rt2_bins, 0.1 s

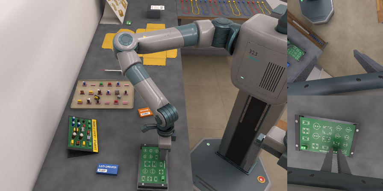R 524 -163 44, -1 1 -100, -76 -65 0, 15. L 559 227 361, 0 0 -100, 0 100 0, 128. Base. Camera 1044 204 992, -53 -50 -68, -69 73 1

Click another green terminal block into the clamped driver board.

0 128 128 128 128 128 128 255 128 128 128 128 128 128 0 128 128 128
